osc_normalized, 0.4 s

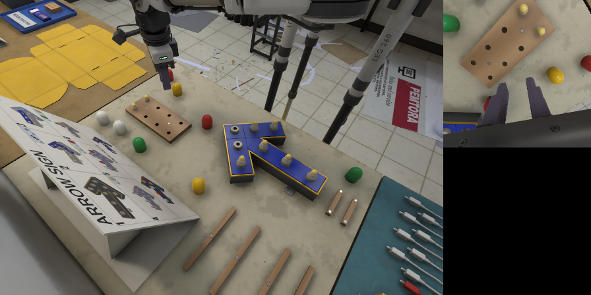R 646 -257 120, -1 0 -100, -48 -88 0, 27. Base. Camera 977 205 548, -48 -36 -80, -64 77 4

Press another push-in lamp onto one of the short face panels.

[0.134, -0.438, -0.242, 0.000, 0.000, 0.000, 0.50, 0.000, 0.000, 0.000]
